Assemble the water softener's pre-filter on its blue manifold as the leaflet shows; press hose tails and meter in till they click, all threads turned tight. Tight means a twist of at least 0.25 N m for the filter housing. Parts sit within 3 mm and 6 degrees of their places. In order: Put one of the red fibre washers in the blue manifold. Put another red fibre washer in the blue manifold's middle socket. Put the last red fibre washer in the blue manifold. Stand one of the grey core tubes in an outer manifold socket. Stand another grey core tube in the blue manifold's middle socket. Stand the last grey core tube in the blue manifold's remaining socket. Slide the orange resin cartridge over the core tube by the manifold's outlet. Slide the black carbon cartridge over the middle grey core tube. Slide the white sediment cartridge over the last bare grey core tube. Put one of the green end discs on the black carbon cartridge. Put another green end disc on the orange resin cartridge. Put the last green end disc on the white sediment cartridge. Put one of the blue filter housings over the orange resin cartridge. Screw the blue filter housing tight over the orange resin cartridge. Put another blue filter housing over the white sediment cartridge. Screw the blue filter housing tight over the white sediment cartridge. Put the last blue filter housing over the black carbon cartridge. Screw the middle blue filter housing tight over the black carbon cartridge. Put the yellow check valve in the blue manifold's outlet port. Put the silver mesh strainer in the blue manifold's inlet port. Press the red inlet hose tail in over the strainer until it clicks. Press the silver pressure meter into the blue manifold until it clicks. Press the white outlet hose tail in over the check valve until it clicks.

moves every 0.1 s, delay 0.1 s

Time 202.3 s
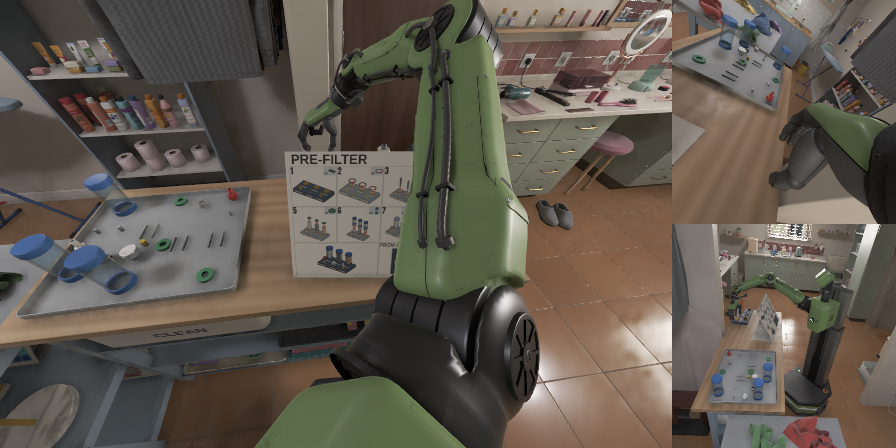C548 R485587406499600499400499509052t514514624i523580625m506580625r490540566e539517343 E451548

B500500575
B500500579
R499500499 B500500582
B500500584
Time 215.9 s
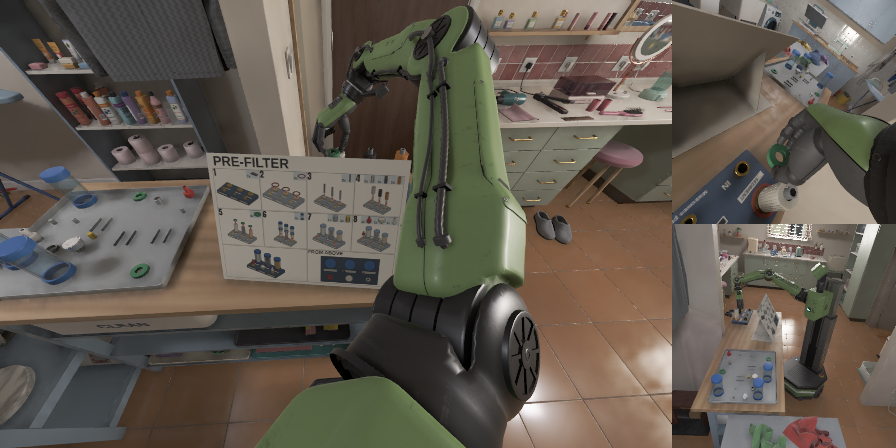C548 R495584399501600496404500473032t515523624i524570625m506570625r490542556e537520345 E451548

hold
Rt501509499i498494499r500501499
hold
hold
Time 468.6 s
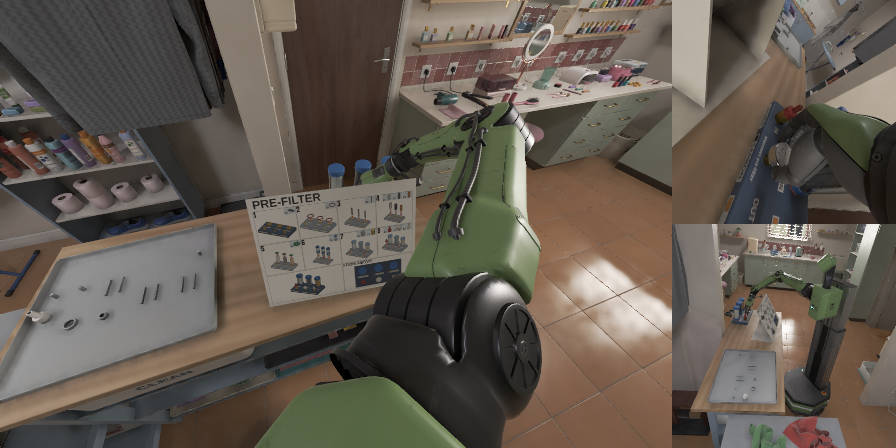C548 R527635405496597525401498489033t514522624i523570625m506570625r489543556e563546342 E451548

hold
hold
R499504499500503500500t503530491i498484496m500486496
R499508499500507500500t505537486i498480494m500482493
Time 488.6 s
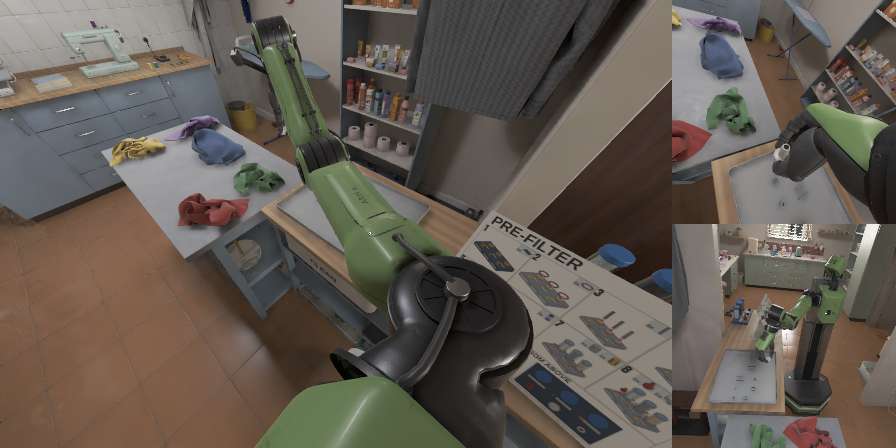C548 R458575416493598480498520598017t515530624i524561625m506562625r490543556e491561346 E451548

R502498498 B470500499
B461500499
B452500499
B445500499
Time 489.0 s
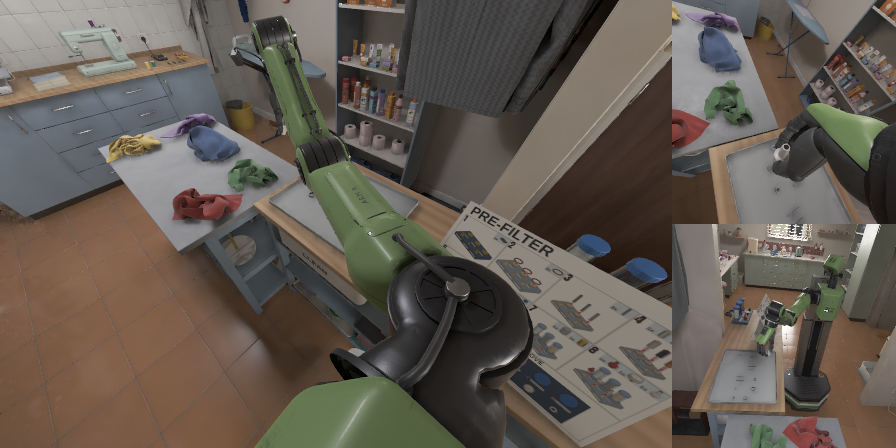C548 R458575416493598480498520598017t515530624i524561625m506562625r490543556e491561346 E451548

B439500499
B434500499
Ri498489496 B431500499
B430500498
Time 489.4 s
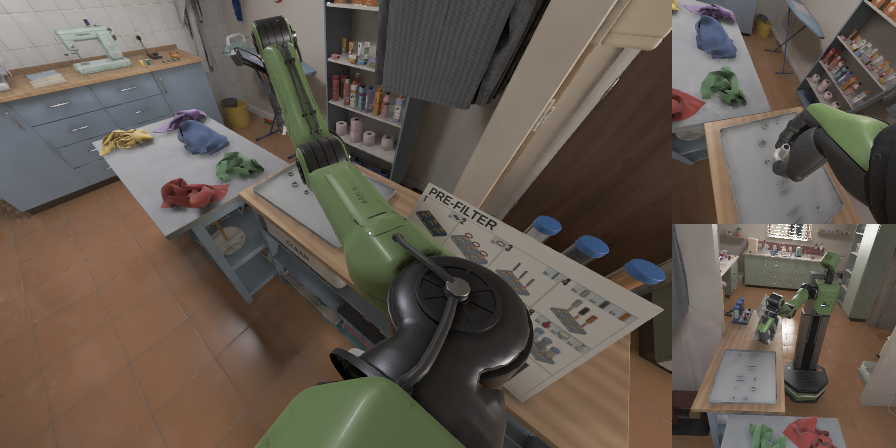C548 R458575416493598480498520598017t515530624i524561625m506562625r490543556e488561349 E451548

B430500498
B431500498
B435500499
B440500499
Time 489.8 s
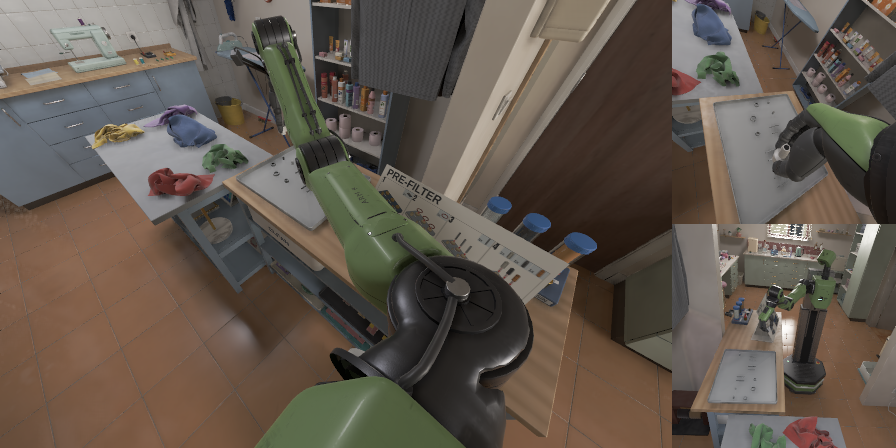C548 R457574416492598480498520598017t515530624i524561625m506562625r490543556e491561347 E451548

B446500499
B454500499
B462500499
B472500499
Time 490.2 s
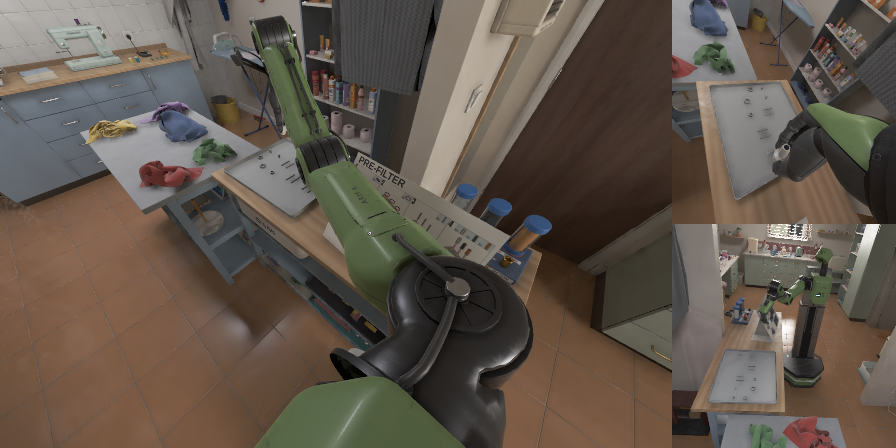C548 R457574416492598480498520598017t515530624i524561625m506562625r490543556e491561347 E451548

B482500500
B492500500
B498500496
B501500488
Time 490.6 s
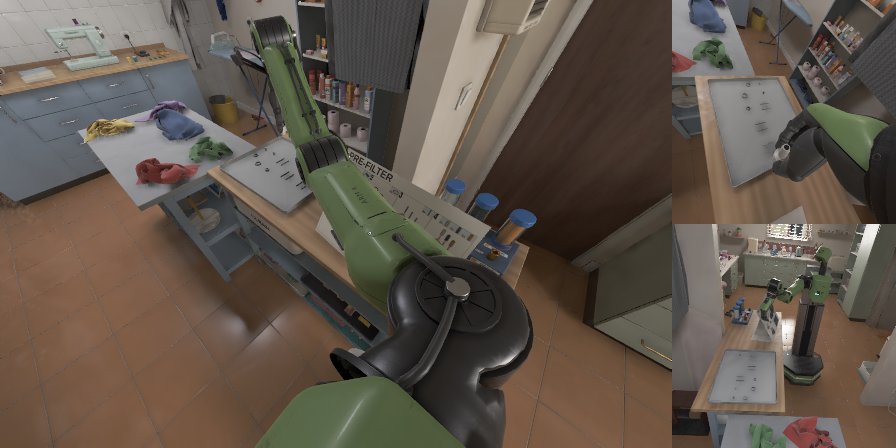C548 R457575416493598480498520598017t515530624i524561625m506562625r490543556e491561346 E451548

B501500478
R503499500 B500500467
B500500458
B500500450
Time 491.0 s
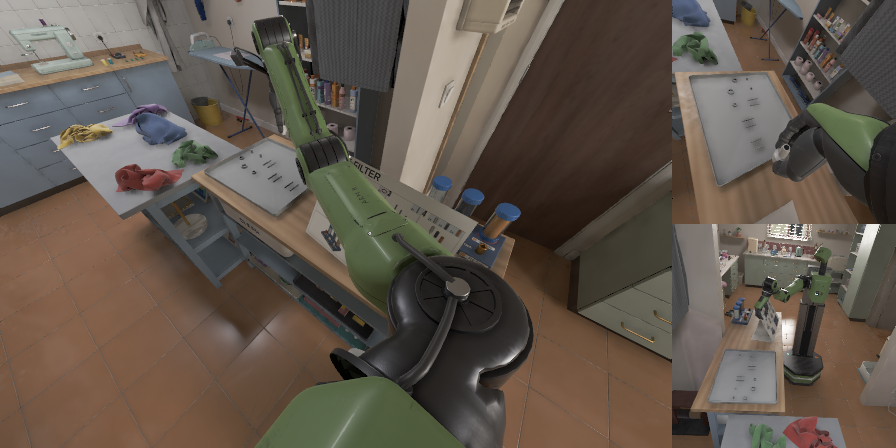C548 R458575416493598480498520598017t515530624i524561625m506562625r490543556e489561346 E451548

B500500443
R500500500 B500500435
B500500429
R502499500 B500500424
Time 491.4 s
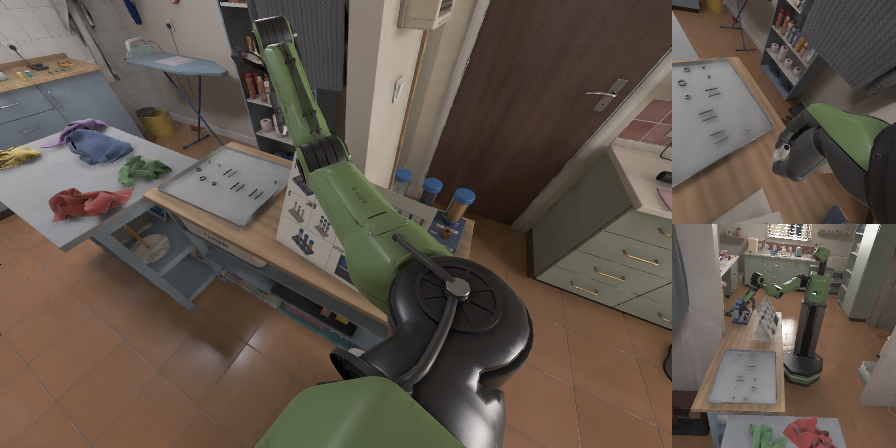C548 R458575416493598480498520598017t515530624i524561625m506562625r490543556e488561346 E451548

R501499500500500500500 B500500421
B500500418
R500500499 B500500417
B500500417
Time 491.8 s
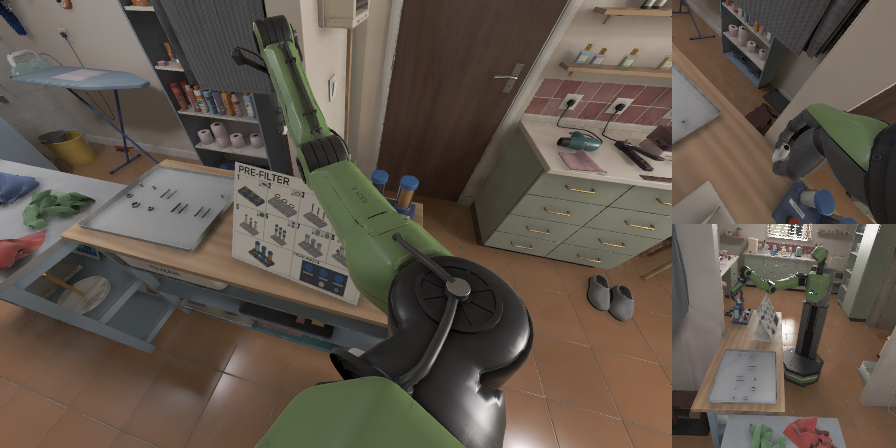C548 R458575416493598480498520598017t515530624i524561625m506562625r490543556e491561346 E451548

B500500417
B500500419
B500500423
B500500428
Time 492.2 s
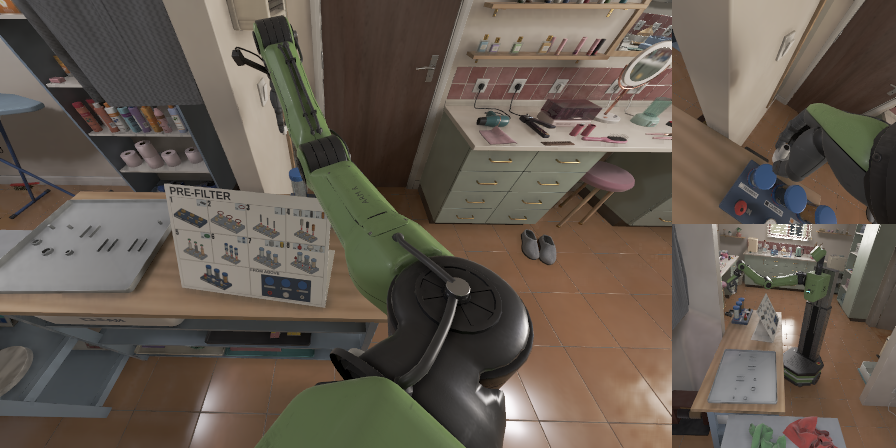C548 R458575416493598480498520598017t515530624i524561625m506562625r490543556e488561346 E451548

B500500434
B500500441
R499500499 B500500448
Rt501520494m500492497 B500500456
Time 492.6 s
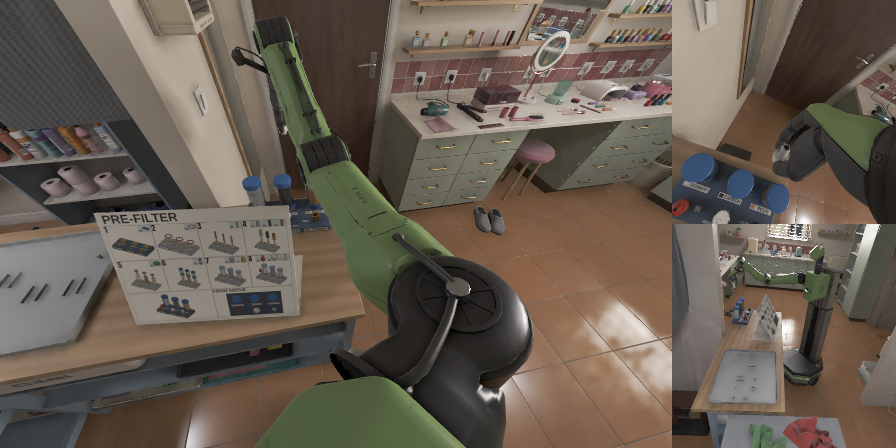C548 R458575416493598480498520598017t515530624i524561625m506562625r490543556e489561346 E451548

B500500465
R499500499 B500500475
B500500485
R497500499
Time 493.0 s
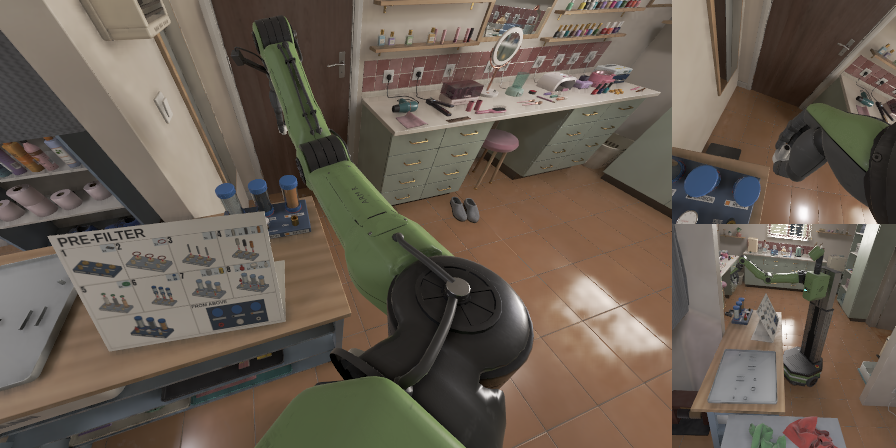C548 R458575416493598480498520598017t514530624i524561625m506562625r490543556e490561346 E451548

R498500499
hold
hold
hold
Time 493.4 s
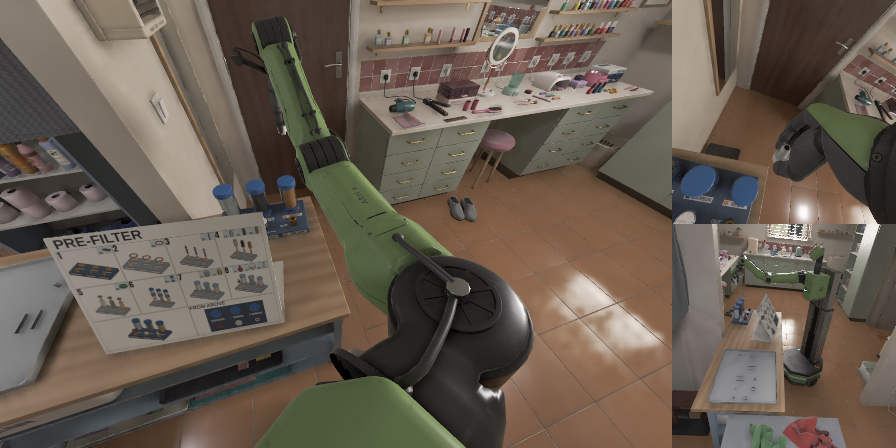C548 R457575416493598480498520598017t514530624i524561625m506562625r490543556e491561346 E451548

R497510491503502500500
R493521482505505500500t503519494i498489496
R492530474506506500500
R495531471507506501500
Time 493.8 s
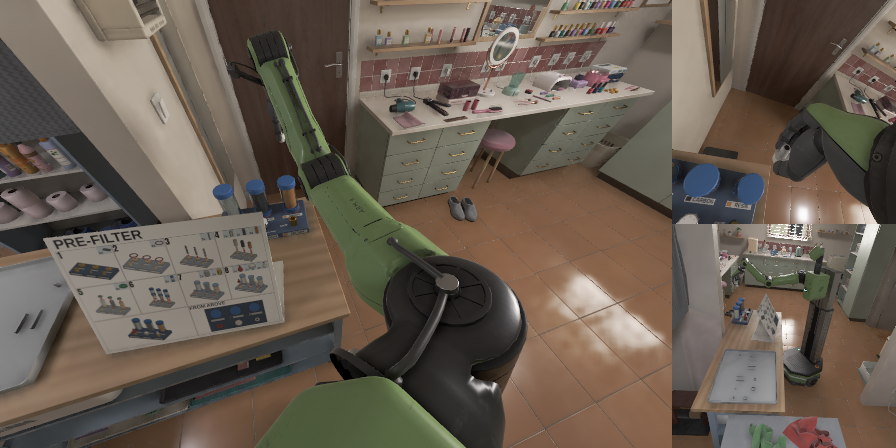C548 R456580411492599485503515599017t514530624i524561625m506562625r490543556e491570345 E451548

R498533466507506502500
R501534463507506504500
R503534460506505505500
R505533460505504505500
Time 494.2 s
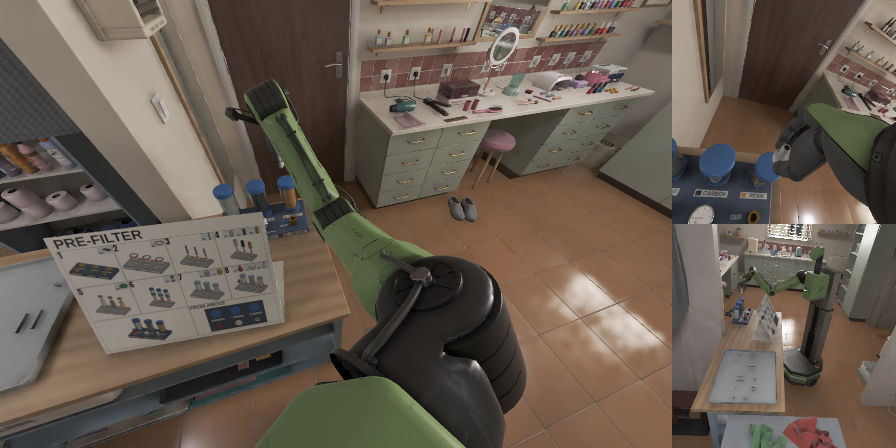C548 R456596395486599499511503599017t515530624i524561625m506562625r490543556e500598335 E451548

R508533462504504505500
R510533466503504505500
R510533474501505504500
R509534484500505503500
